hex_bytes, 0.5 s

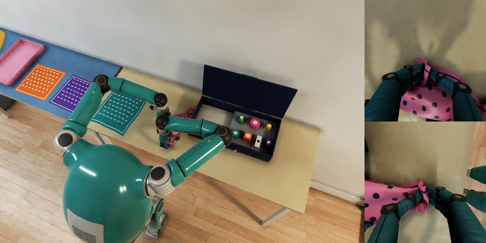R -142 1312 619, 0 100 0, -38 0 -93, 7, tips 0 -14 145, 12 11 146, -12 9 147. L -160 1311 748, -1 100 -1, 54 1 84, 12, tips 0 16 145, 12 -14 147, -12 -13 147. Base. Camera 1329, -4 87 50, 100 4 0

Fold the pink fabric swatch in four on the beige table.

800800800800800800FFF8007DC7FB8007B88008007B37FD800800800800800800FFF8007B980380085B7FE80085A7FD800800800
